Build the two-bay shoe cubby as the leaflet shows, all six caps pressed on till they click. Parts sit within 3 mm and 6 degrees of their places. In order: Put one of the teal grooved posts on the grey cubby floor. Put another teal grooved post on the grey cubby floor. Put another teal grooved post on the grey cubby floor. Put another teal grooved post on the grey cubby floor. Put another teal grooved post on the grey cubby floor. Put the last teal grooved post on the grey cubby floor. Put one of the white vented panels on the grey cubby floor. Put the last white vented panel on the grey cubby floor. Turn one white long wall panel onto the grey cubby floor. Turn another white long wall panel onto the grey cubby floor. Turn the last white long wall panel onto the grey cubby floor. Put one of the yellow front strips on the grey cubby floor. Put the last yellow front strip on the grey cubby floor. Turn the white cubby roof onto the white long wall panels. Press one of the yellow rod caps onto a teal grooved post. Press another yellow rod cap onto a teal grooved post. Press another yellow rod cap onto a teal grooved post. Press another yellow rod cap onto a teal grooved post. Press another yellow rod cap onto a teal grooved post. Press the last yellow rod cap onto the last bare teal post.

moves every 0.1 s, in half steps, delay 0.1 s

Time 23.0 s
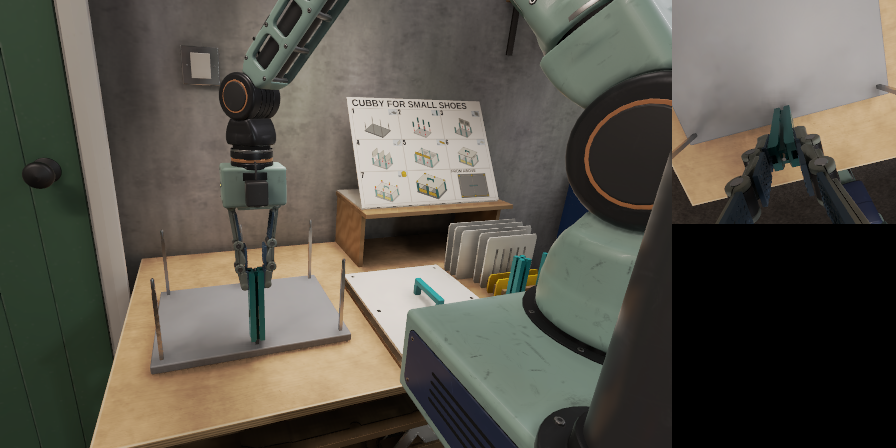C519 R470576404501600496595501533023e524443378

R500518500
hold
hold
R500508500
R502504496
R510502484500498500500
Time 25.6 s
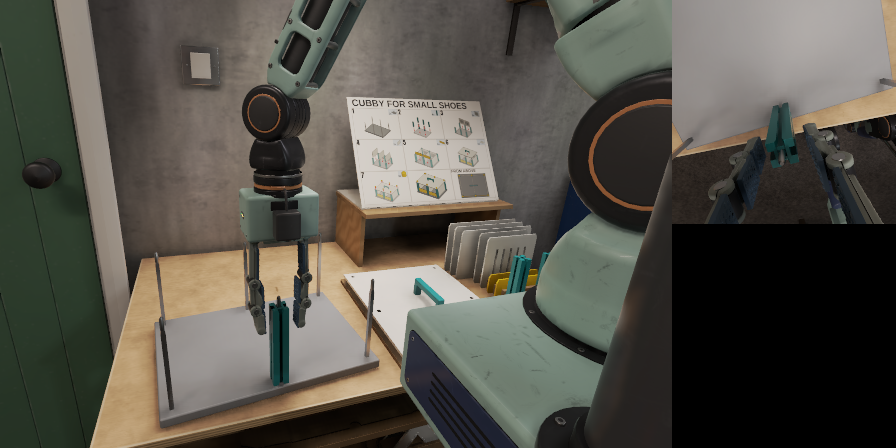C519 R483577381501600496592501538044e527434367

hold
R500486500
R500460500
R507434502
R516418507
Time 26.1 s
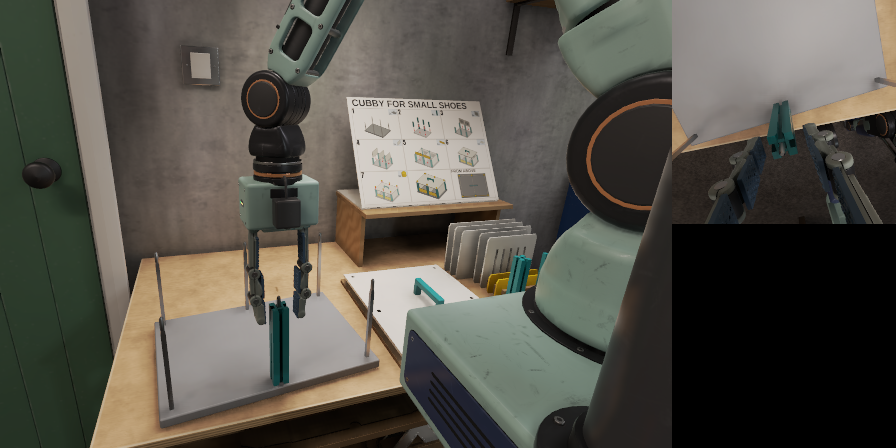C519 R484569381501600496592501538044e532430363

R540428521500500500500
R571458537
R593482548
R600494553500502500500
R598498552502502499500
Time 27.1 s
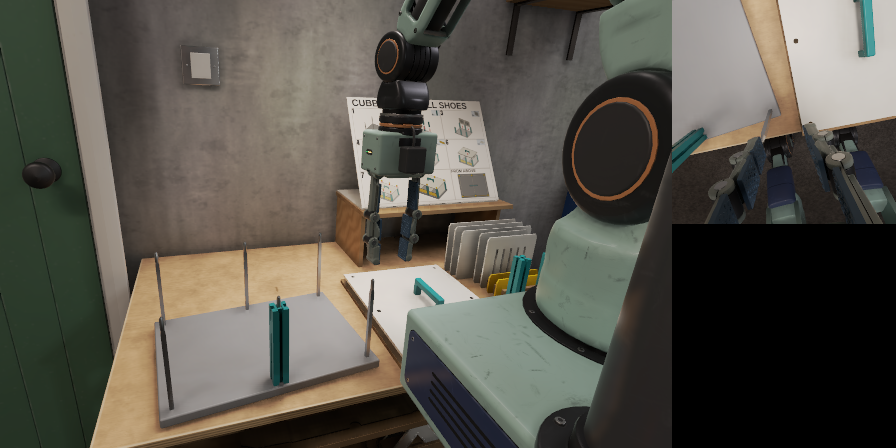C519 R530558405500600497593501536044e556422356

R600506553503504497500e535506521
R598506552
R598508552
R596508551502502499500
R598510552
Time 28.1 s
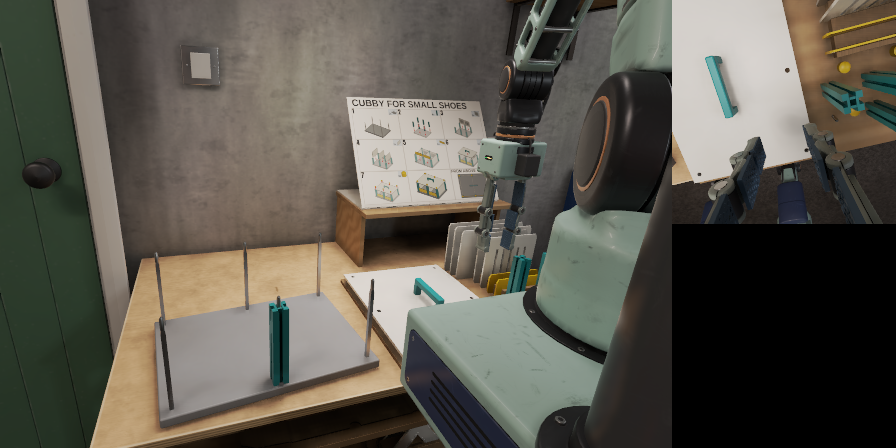C519 R584563432500600499595500532044e577430373

R584516543
R562512532
R536508519
R515504509
hold
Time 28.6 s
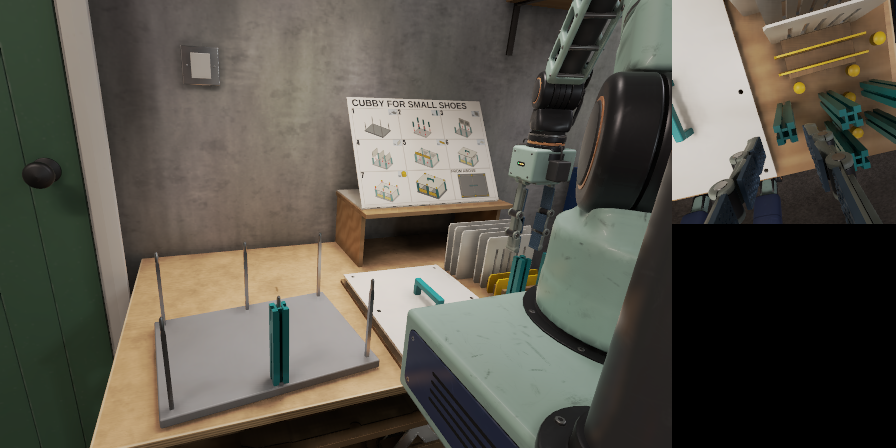C519 R599566440501600500595500532044e585436378

hold
hold
hold
R499514498
R499528498
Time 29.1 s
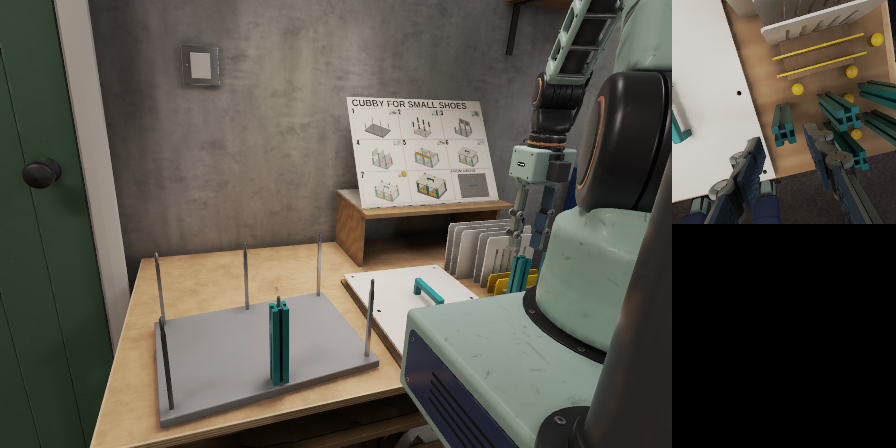C519 R599568440501600500595499532044e584436379

R500538500
R500540500
R500538500
R500534500
R500520500
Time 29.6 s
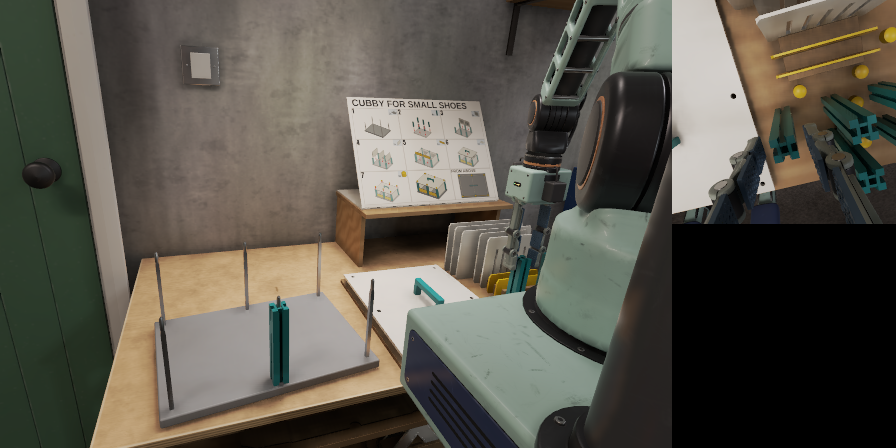C519 R599578440501600500595499532044e586441384

hold
hold
R500500500503500500460
R500500500501500502460
R500500500500500500460
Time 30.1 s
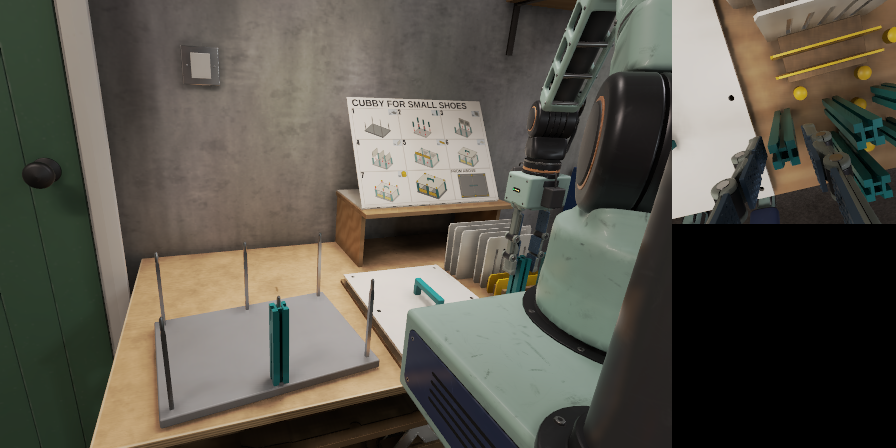C519 R599578440500600501595499532024e587441384

R500500500
hold
hold
R500496500
R500474500
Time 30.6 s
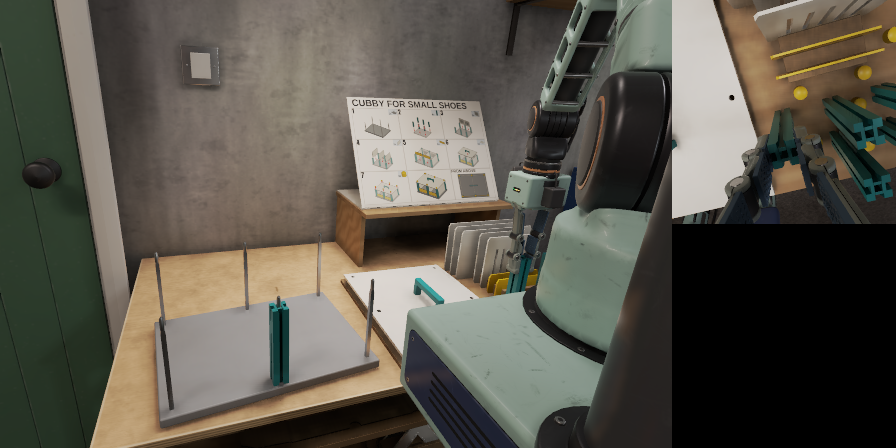C519 R599578440501600501595499532023e586441384

R494448499
R476434496
R450434492
R423448488
R403462486
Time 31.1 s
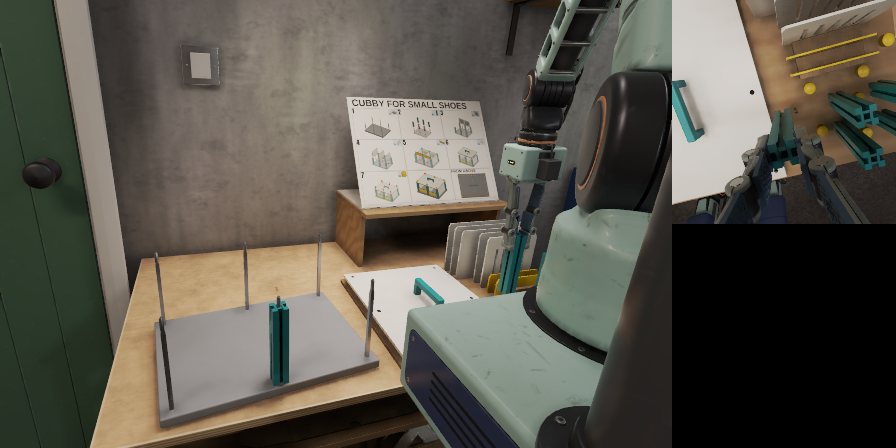C519 R589563438501600501595499532023e579432375

R395472485498498501500
R395474485
R397476483498498501500
R395476485
R394478483500498500500
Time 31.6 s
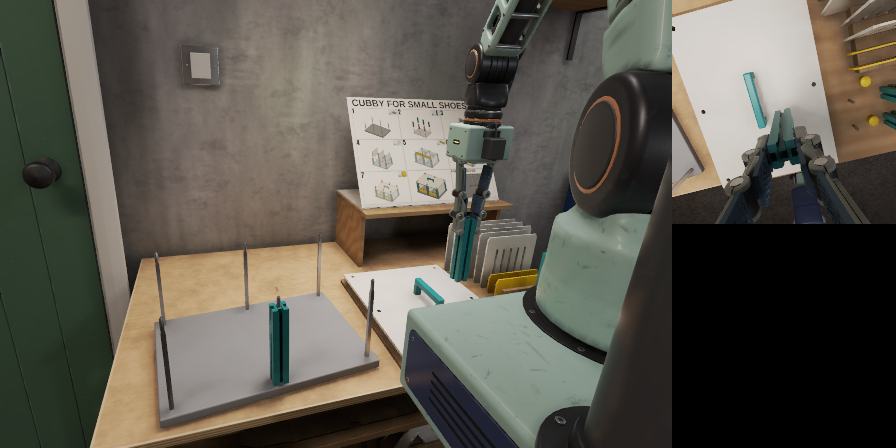C519 R557555434501600501594499533023e566427369

R394478483
R394478483498496501500
R396480486
R396482486e476500499
R394480483501498502500
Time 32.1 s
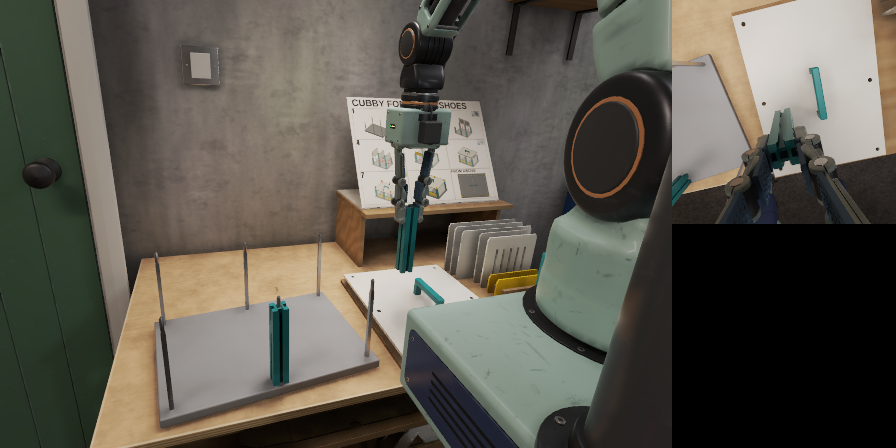C519 R531550430501600500594499535023e557426367

R394480483501496502500
R394480483
R395482485498498501500
R395482485498496501500
R395482485
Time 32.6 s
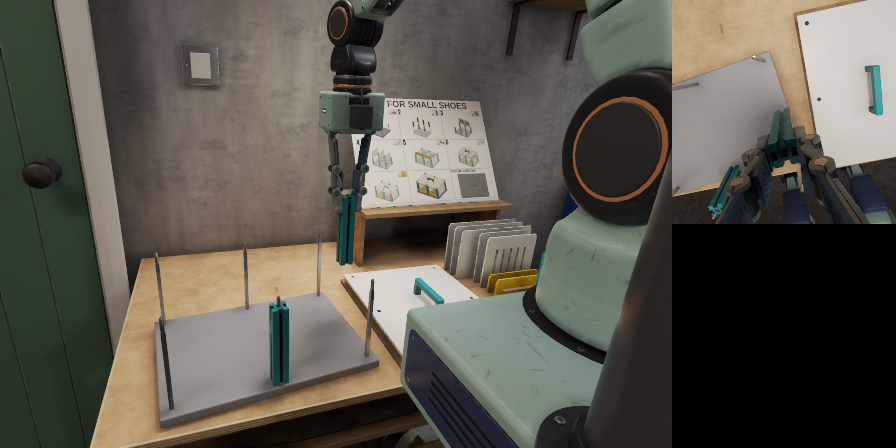C519 R499544425501600500592499538023e547428368

R395482485501498502500
R394482483501498502500
R392482484501498502500
R392484484501496502500
R395484485
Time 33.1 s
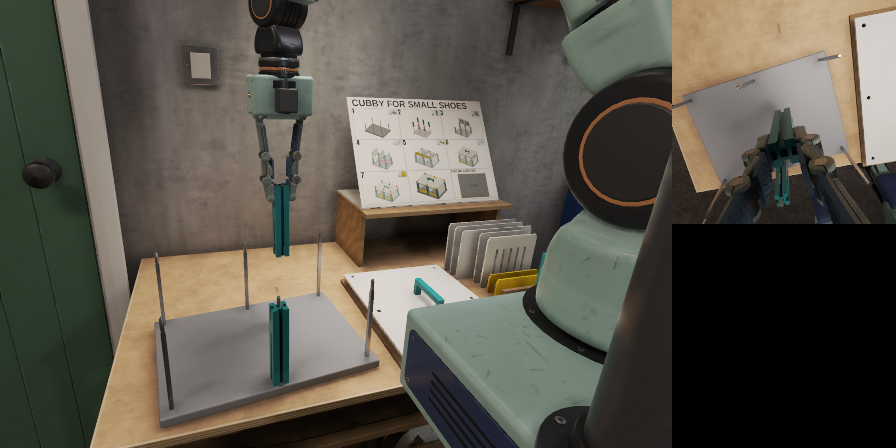C519 R470539421500600501592499540023e534433371

R394484483
R392484484498498501500
R392486484
R392486484501498502500
R398488485
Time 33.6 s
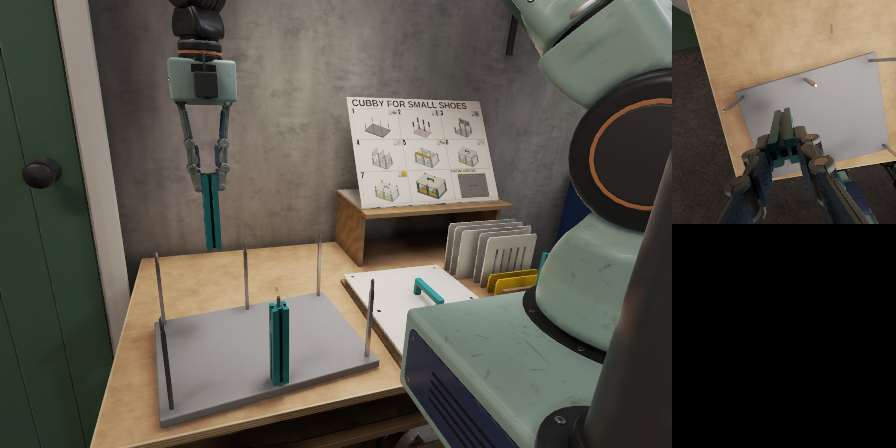C519 R441535417501600500591499542023e516445374

R403490486501498502500
R422496489
R442500493
R472500497
R492500499
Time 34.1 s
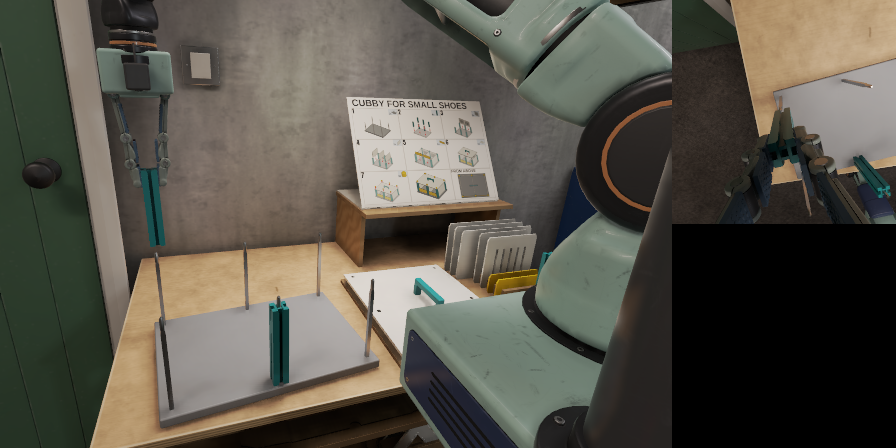C519 R425534415500600501591499542023e502458374

hold
hold
R498510504
R498520507
R498524504500500503500
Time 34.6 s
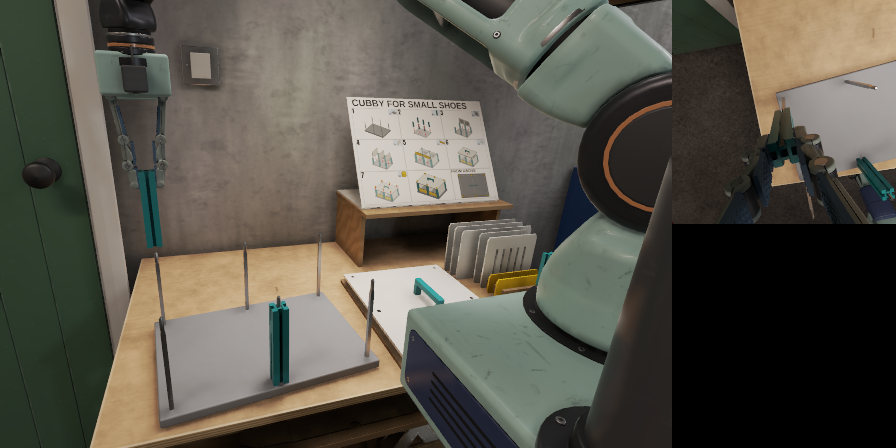C519 R425536415500600501591500542023e502459375

R500522500
R502522499500500500500
R500526500
R500536500e502510512
R500542500
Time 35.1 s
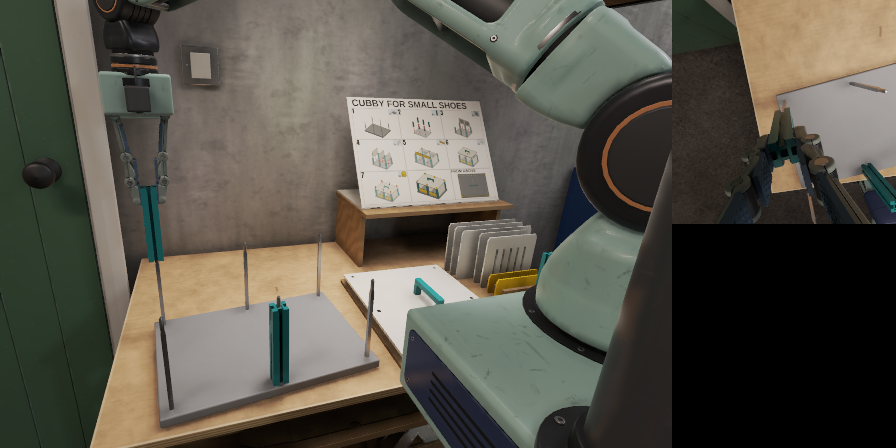C519 R425544415500600501591500542023e502460376

R500556500
R500570500
R500580500
R500580500
R499576498
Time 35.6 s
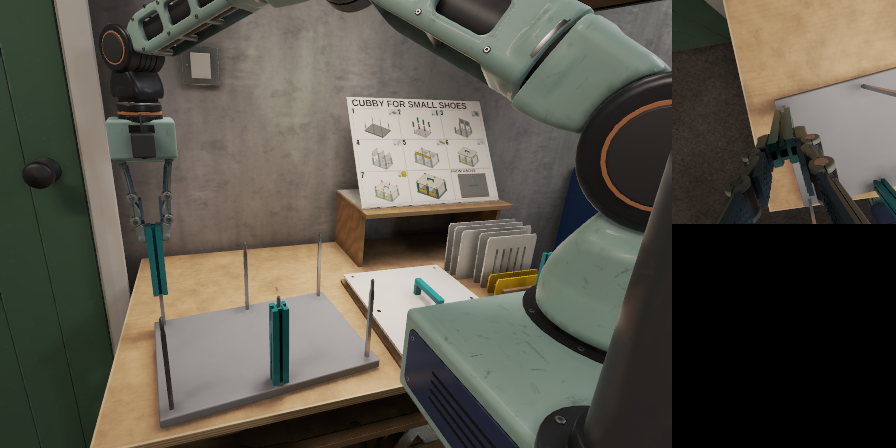C519 R425565415500600500591500542023e500466379

R500566500
R500552500
R500536500
R500520500
hold
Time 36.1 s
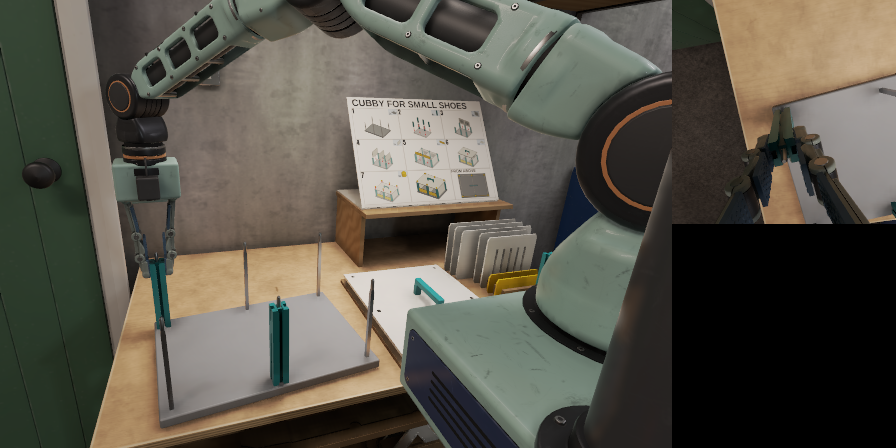C519 R425575415499600501591500542023e498471380

hold
R500504500
R500502500
hold
hold
R500502500500500500521
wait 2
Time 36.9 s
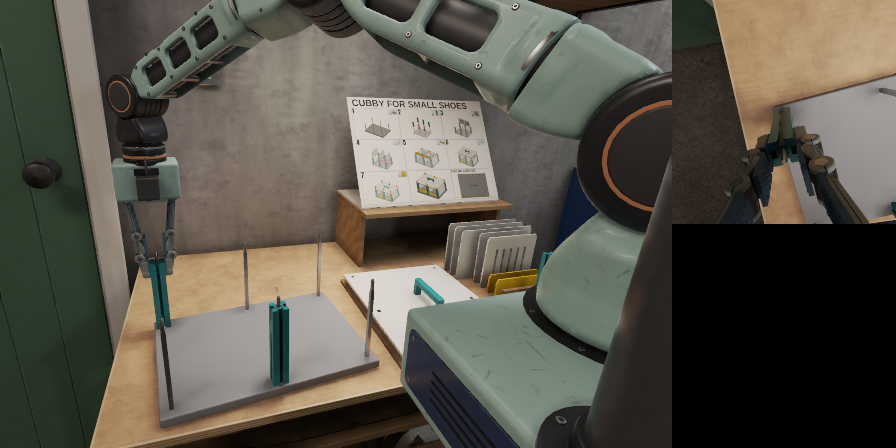C519 R425575415500600501591500542031e498471380

hold
hold
hold
R500486500
R500462500
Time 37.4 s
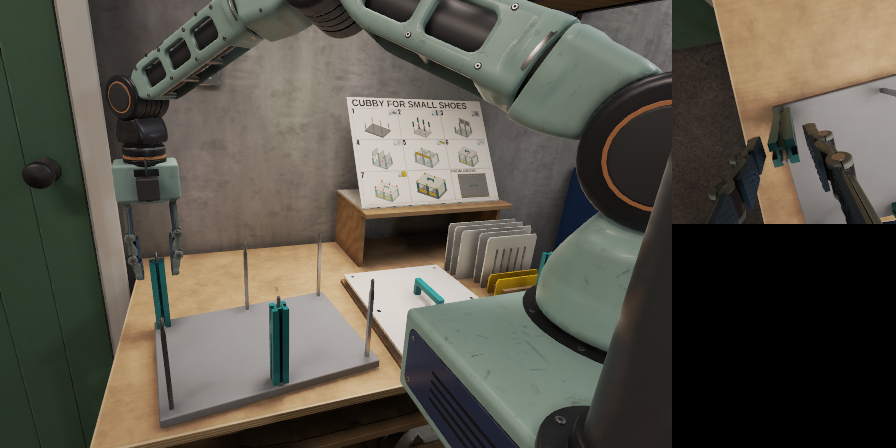C519 R425575415500600501591500542044e498471380

R507438502
R521424504
R546434506
R578460511
R599484517
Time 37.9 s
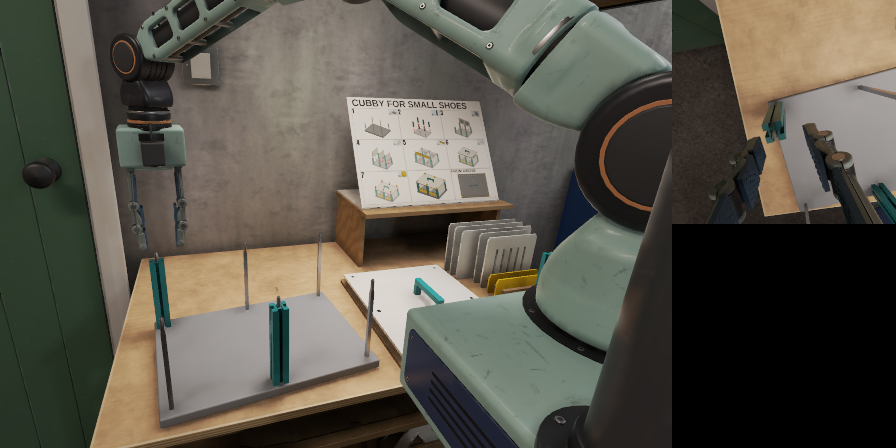C519 R435559417499600501591500542044e508456379

R605492518
R603496517499502498500e569450506
R606496517
R606498517499502498500
R603500517499502498500
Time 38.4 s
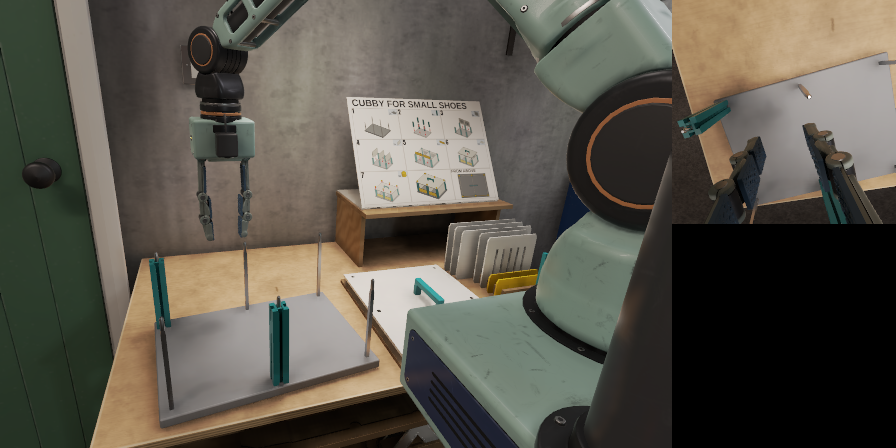C519 R461557421499600501591501541044e526442379

R603500517499502498500
R605500518499502498500
R605500518499502498500
R605502518
R605502518499502498500
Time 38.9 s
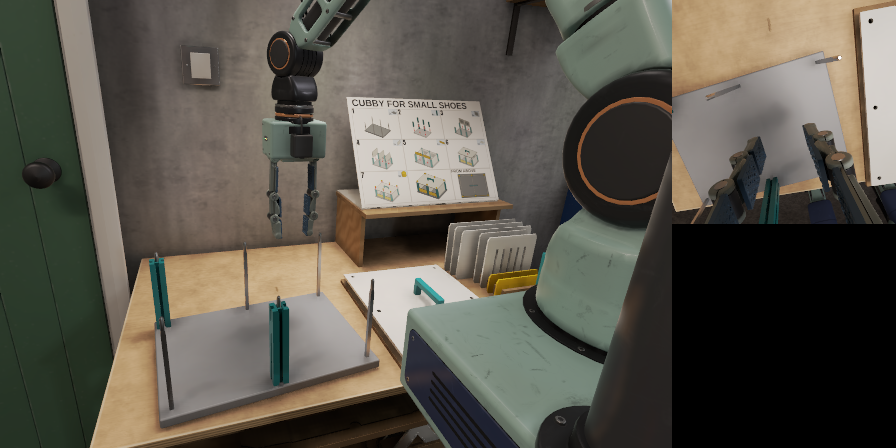C519 R492558426499600501592501540044e542434377

R605502518
R606504517502504499500
R606504517
R603504517499502498500
R602504518499502498500
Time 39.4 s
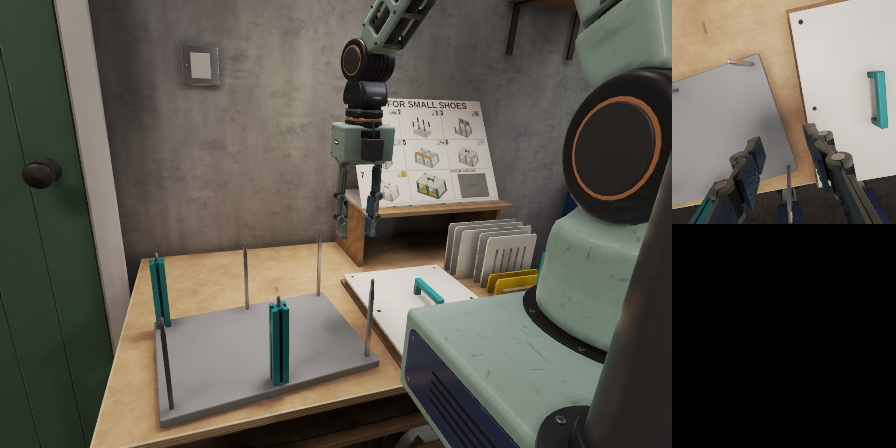C519 R521559430499600501593500537044e554430374

R606504520
R605506518499502498500e547498501
R605506518499504498500
R606506517
R603506517502502499500
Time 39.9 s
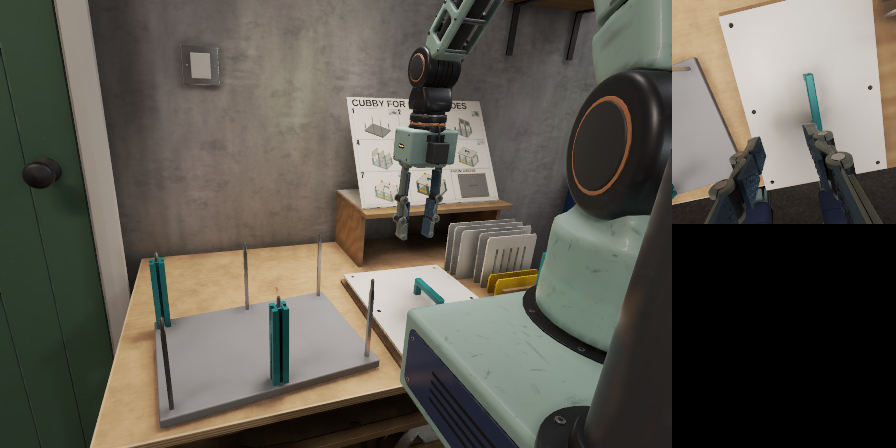C519 R547560435500600500594500535044e566430374

R605508518502502499500
R608508518
R602506518500502500500
R603508517
R605510518500502497500
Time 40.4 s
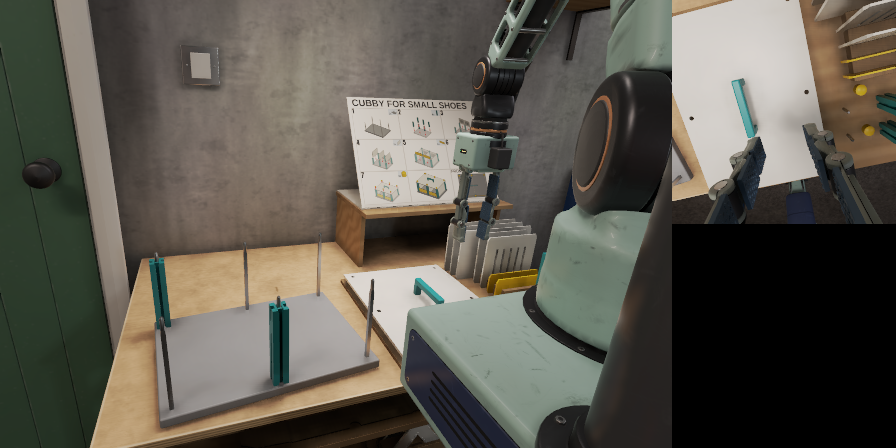C519 R576562439500600500594500534044e578432376

R605510518500504497500
R602510518
R603510517
R602512515
R584510514
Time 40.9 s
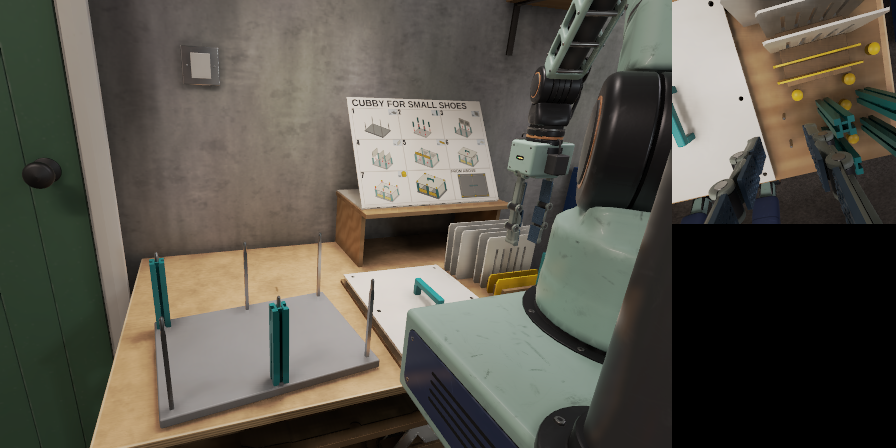C519 R605565443500600500595500532044e590438379

R566508511502502499500e538522505
R540506508
hold
hold
R500500500
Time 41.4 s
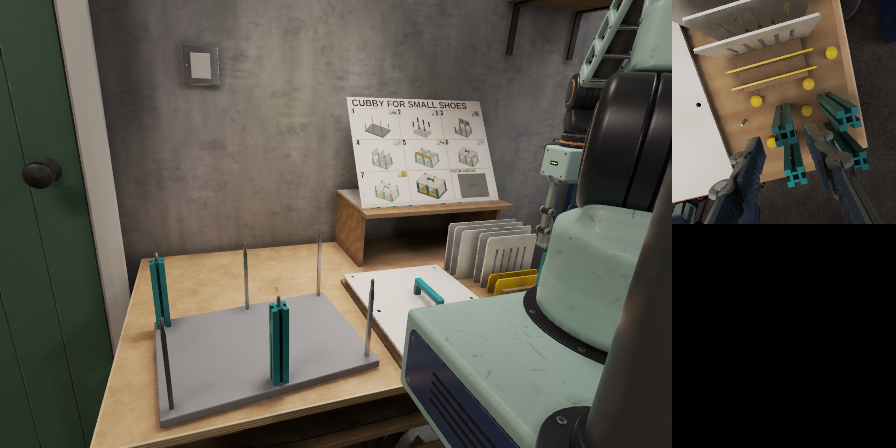C519 R617566446501600500595499532044e596442380

R502500499500500500500
hold
R500508500
R500522500
R502534499
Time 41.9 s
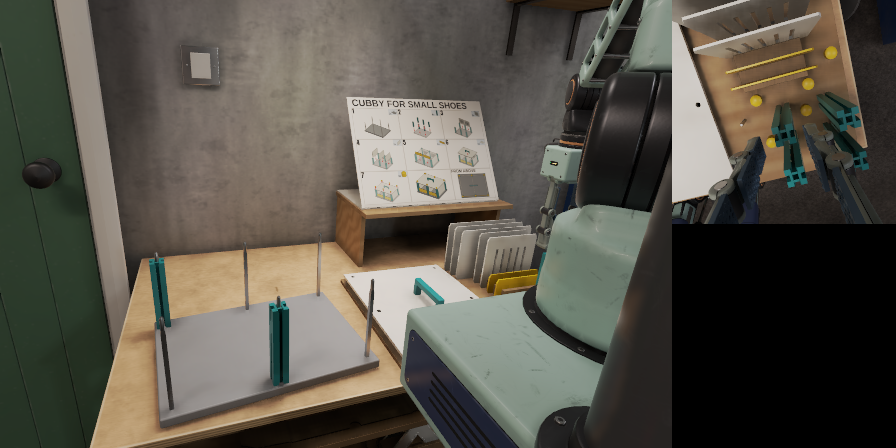C519 R617567445501600500595499532044e596443381

R500538497
R499538498
R498538501
R500528500
hold
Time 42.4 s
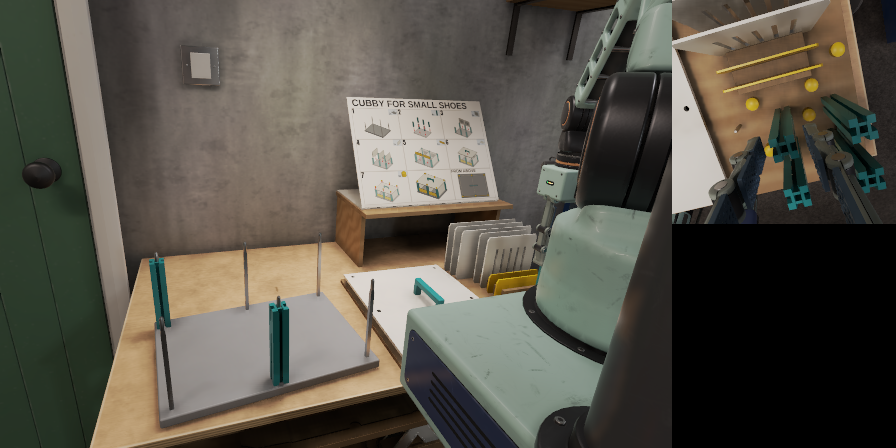C519 R617578445501600500595499532044e598447385

hold
hold
R501500502500498500460
R500500500500498500460
R500500500500500500460
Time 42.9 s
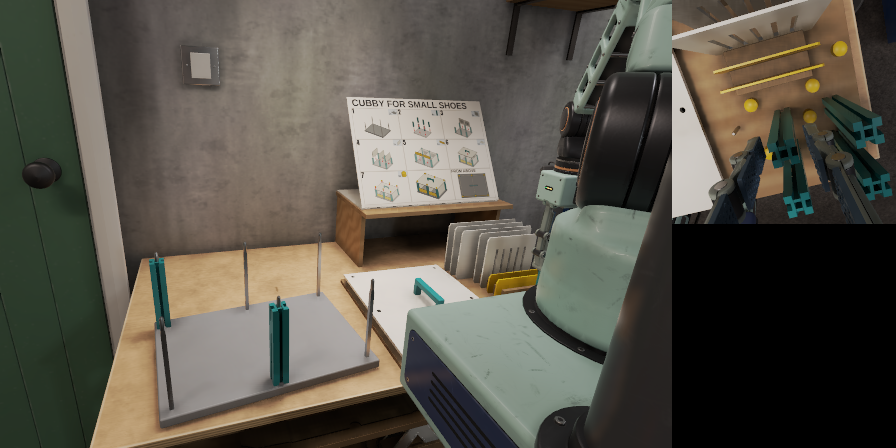C519 R617578445501600500595499533034e598447385

R500500500500500500466
hold
hold
R500486500
R500462500
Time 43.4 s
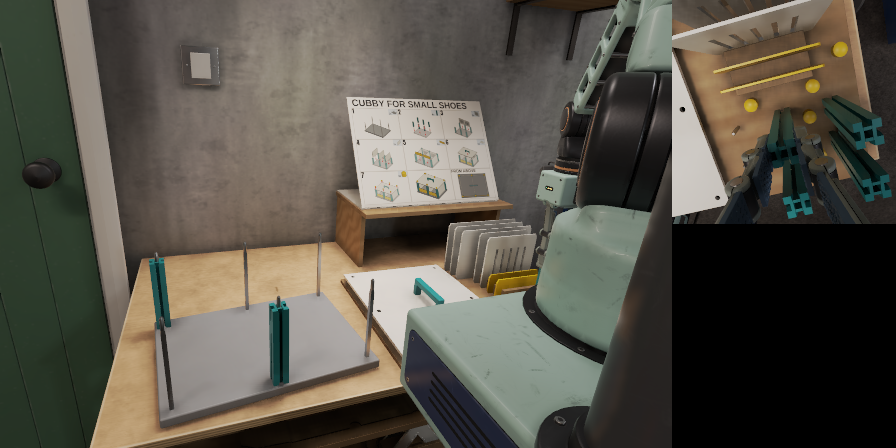C519 R617577445501600500595499533023e598447384

R489442499
R468430498
R439438495
R417452493
R403466488
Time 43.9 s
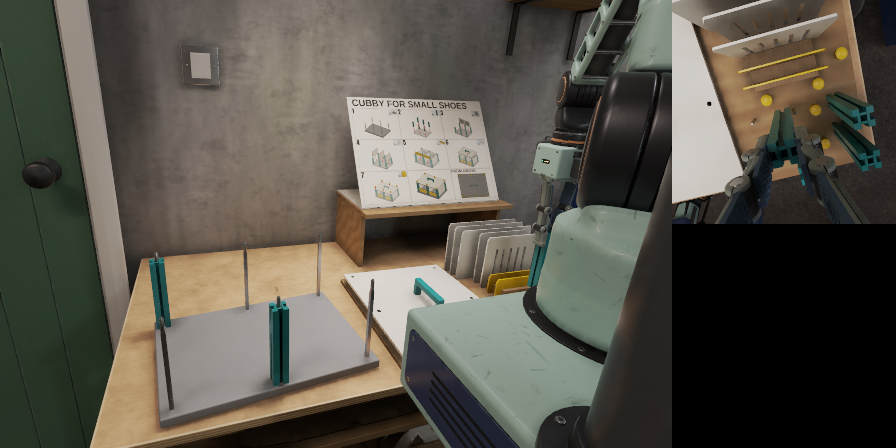C519 R608563444501600501595499532023e589437377

R397470491498498501500
R397474491
R399476489498498501500
R397476491500496500500
R397476491
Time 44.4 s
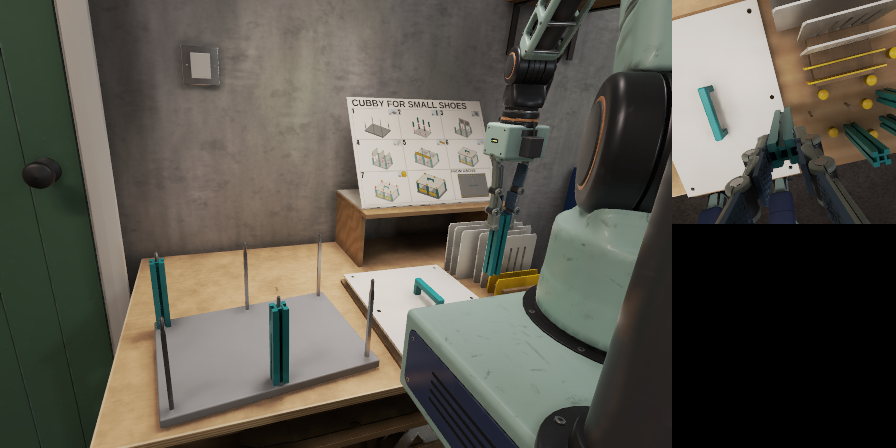C519 R580555442501600501594499534023e576430373

R397478491498498501500
R399478489498498501500
R397478491
R397478491500496500500
R397478491e475498497
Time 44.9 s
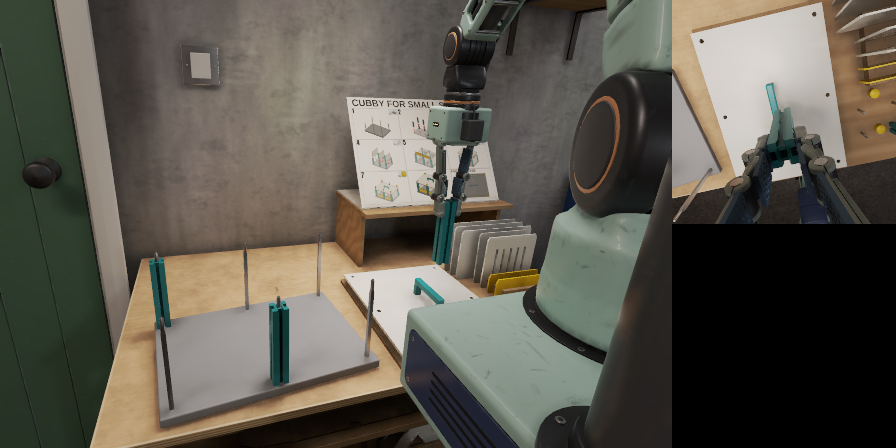C519 R552549440501600501593499536023e565427370

R397480491500498503500e476500499
R397480491500498503500e471500503
R397480491
R397480491500496500500
R399482489
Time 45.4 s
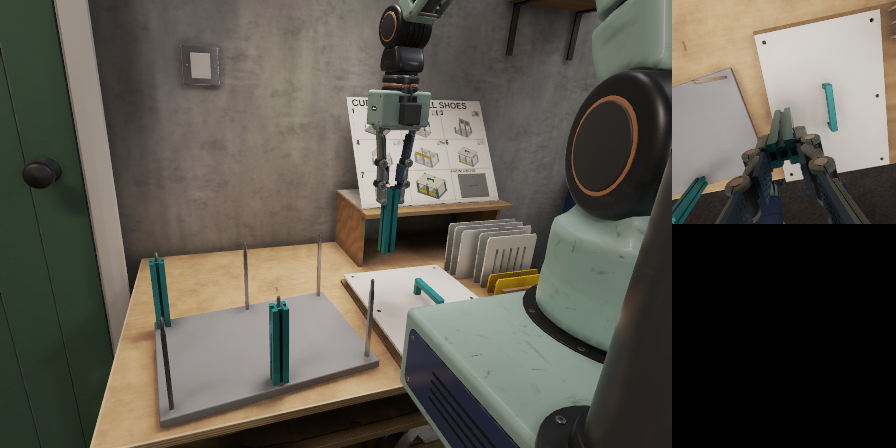C519 R523543437501600500592499538023e557428371

R399482489500498503500
R397482491500498503500
R397482491
R394482490500496500500
R396484489
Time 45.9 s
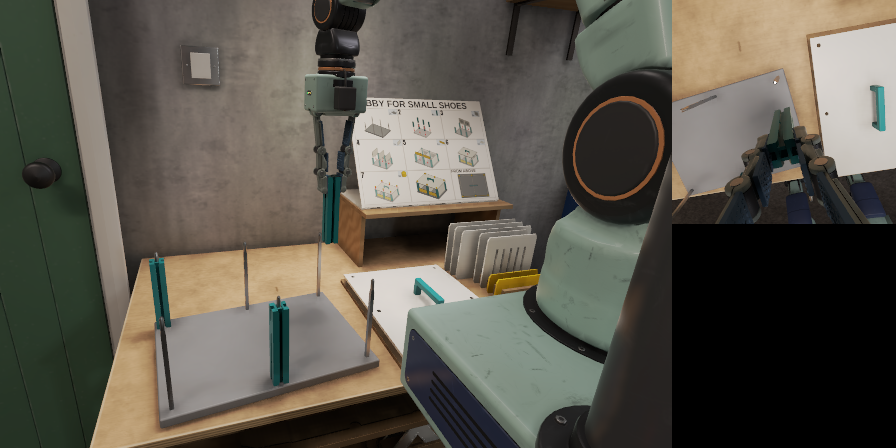C519 R495538435500600500592500540023e545432375

R397484491501498502500
R397484491
R403488491501498502500
R414492492
R432496493
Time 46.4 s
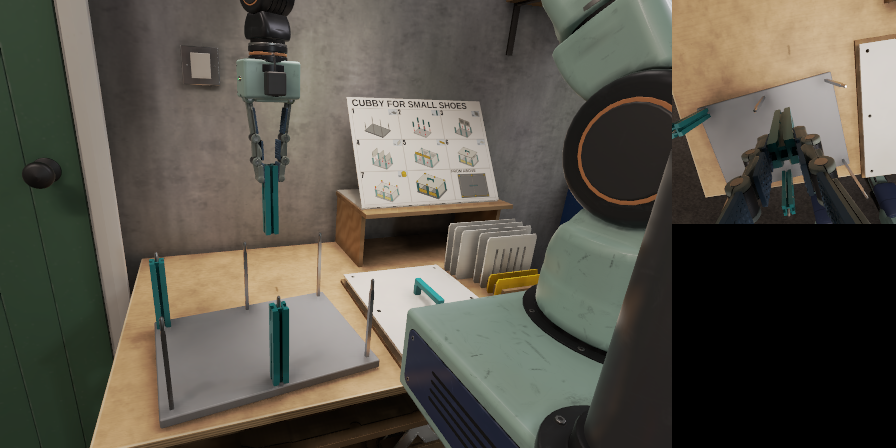C519 R467534432500600500591500542023e531440379

R461500496
R484500500
hold
hold
hold
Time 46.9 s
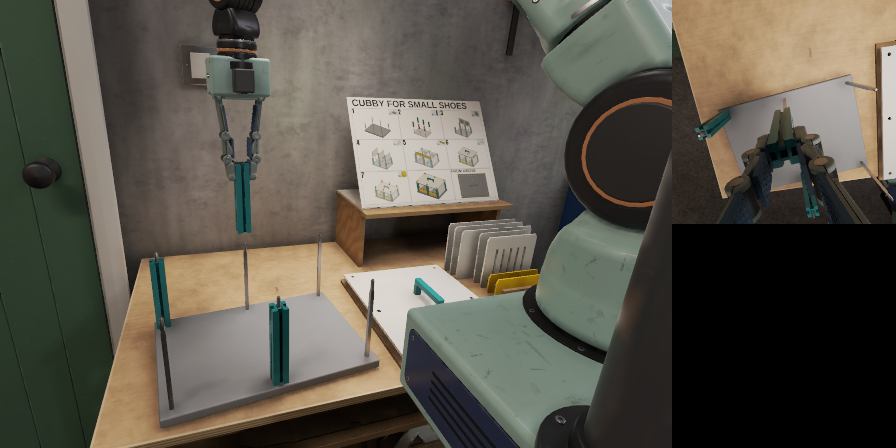C519 R460534432500600501591500542023e527442380

R502510499
R503520497
R504524499
R503524500
R500524500e502508512
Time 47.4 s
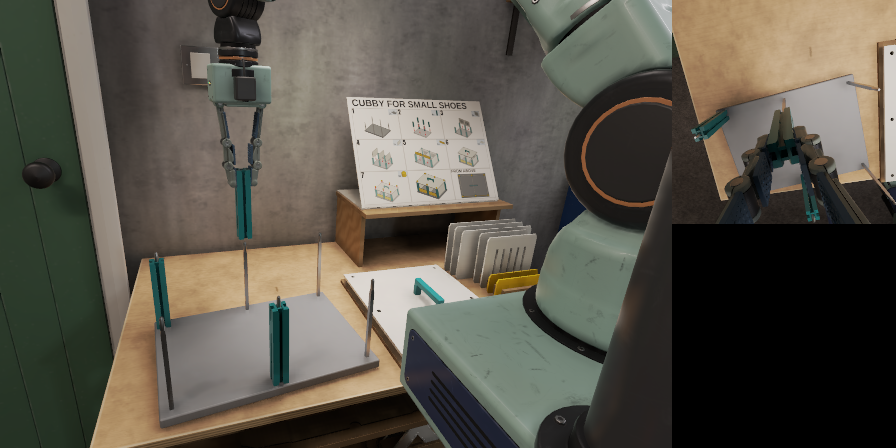C519 R461538431500600501591500542023e527443381

R499526498
R500532500
R500542500
R500556500
R500570500
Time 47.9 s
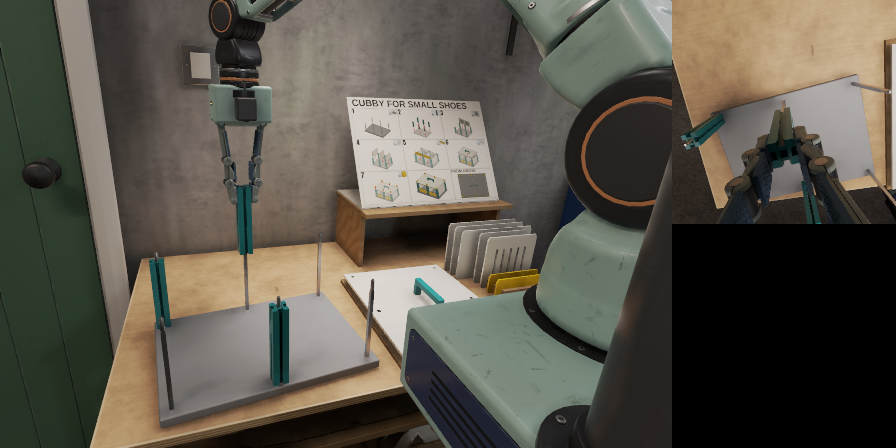C519 R460548431500600501591500542023e526446384

R500578500
R500582500
R500578500
R500570500
R502556499
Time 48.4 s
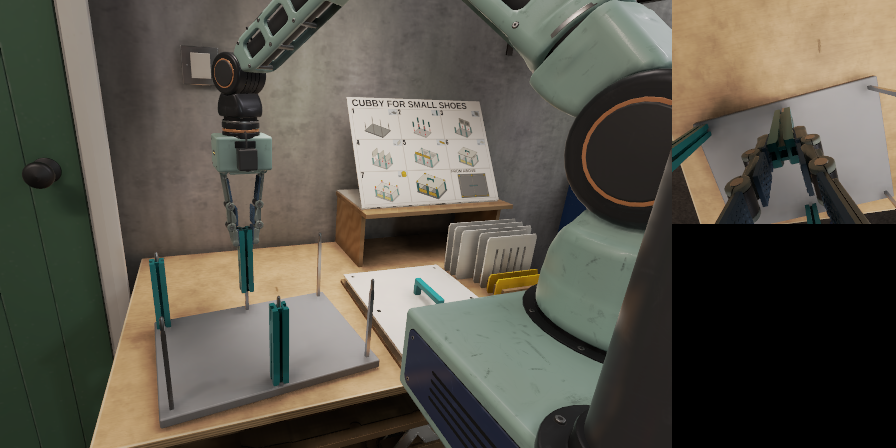C519 R460569431500600501591500542023e521455389

R500538500
R500520500
hold
hold
R500502500500500500521
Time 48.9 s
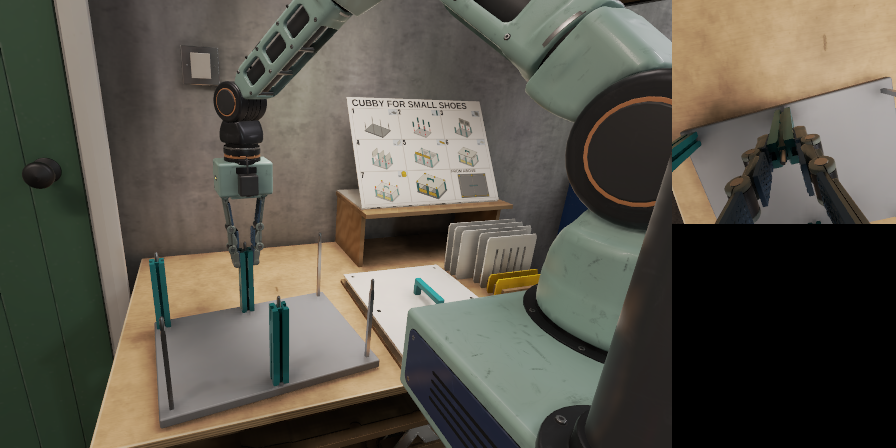C519 R460576431499600501591500543023e520457390

hold
hold
hold
hold
R500500500
R500486500
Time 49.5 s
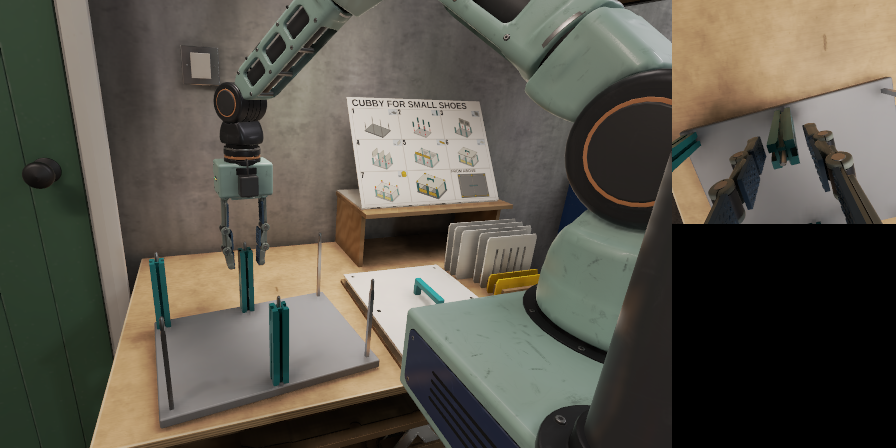C519 R460576431499600501591500542044e520457390

R500462500
R507436499
R516418500
R544428500
R578458501
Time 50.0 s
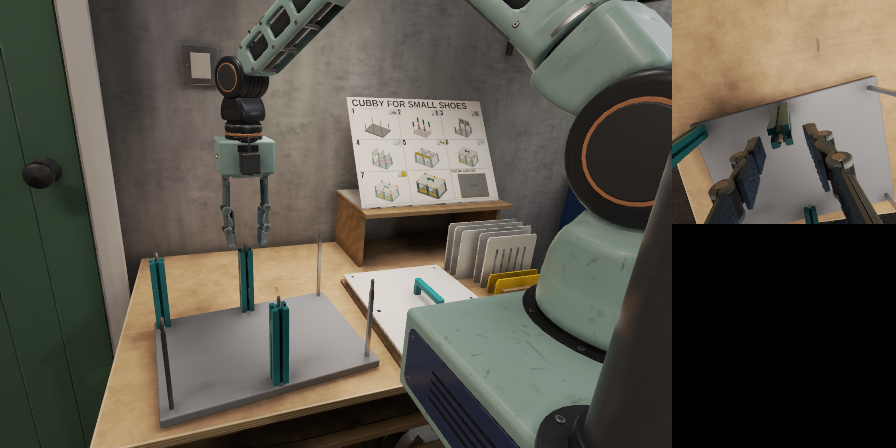C519 R465560431499600501591500542044e526447385

R602484502497502500500e568458489
R609492501e569462490
R609496501499502498500e564464484
R608498500
R607500501499502498500
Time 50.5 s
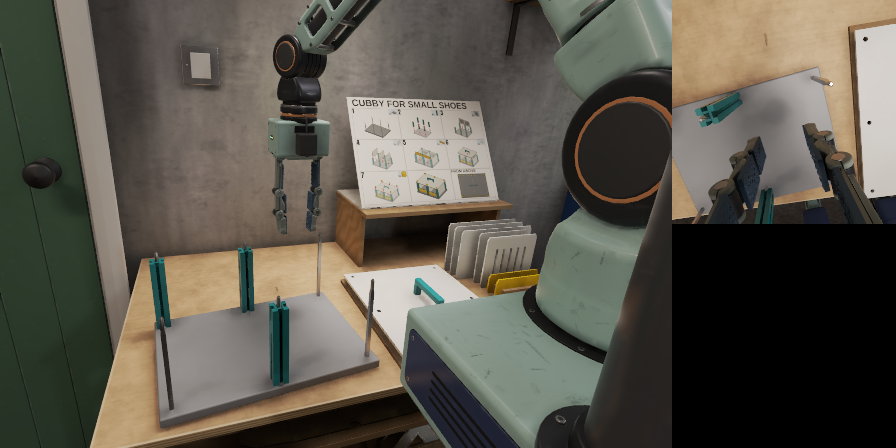C519 R491558431499600501591500541044e544436381

R608500503
R608500503499504498500
R608502500
R608504500
R607504501500502500500
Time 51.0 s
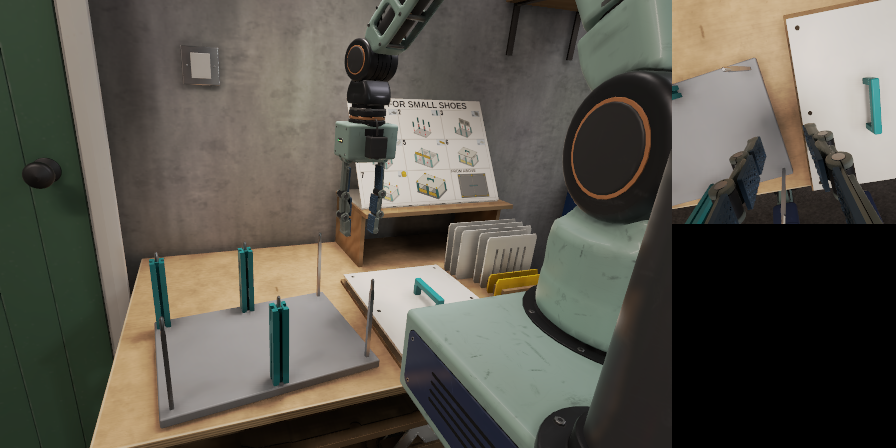C519 R523558431499600501592500539044e557430375

R609504501500504500500
R608504503500504497500
R608504503
R605504502499502498500
R609506501500504500500
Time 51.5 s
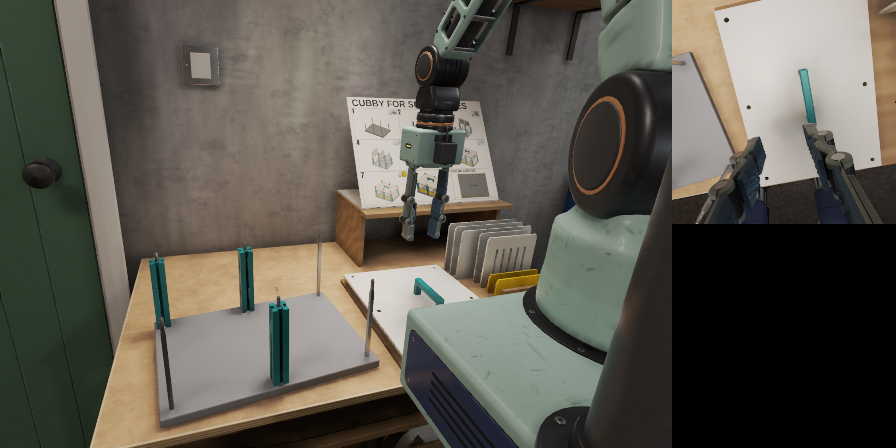C519 R550559432500600501593500537044e569428371

R605508502
R608508503499502498500e547504498
R607508501499502498500
R609508501500504497500
R607510501
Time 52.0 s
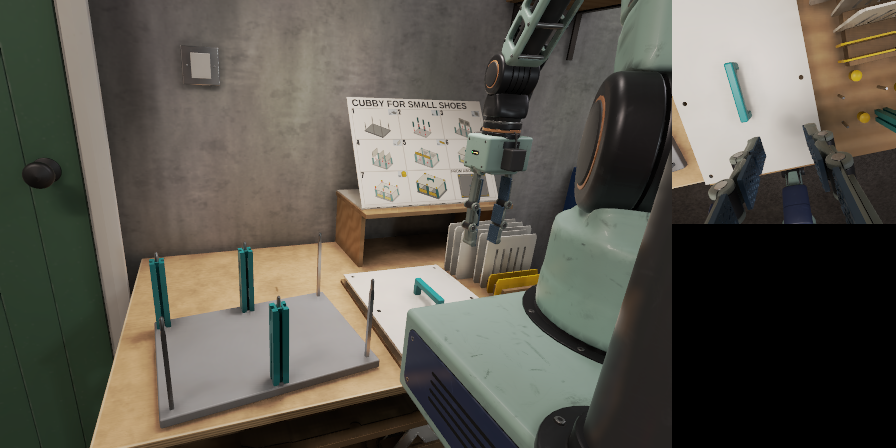C519 R580561432500600500594500534044e581429370

R605510502500502500500
R608512503500502500500
R605512502
R602512502500502497500
R587512502
